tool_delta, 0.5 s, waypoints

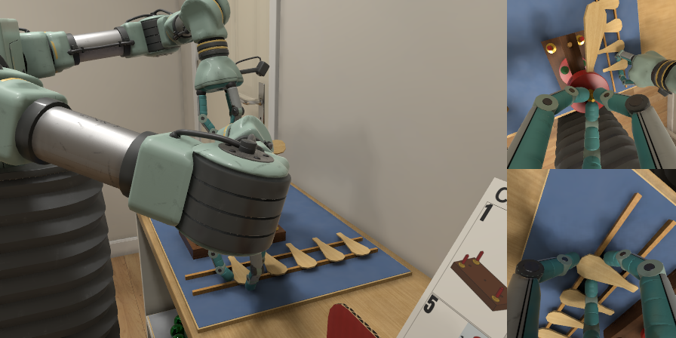R -15 422 657, -1 100 0, -39 0 92, 37, tips 0 -26 147, 23 13 147, -24 13 147. L -48 212 827, 18 96 -23, 59 -29 -75, 8, tips 0 11 147, 10 -6 146, -11 -6 145. Base. Camera 447, 0 32 95, 100 0 0

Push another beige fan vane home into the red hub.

R500500500500500500481t500509496i487493494m513493494 L500499500500500500492t499495498i498502499m503503499 B500500500
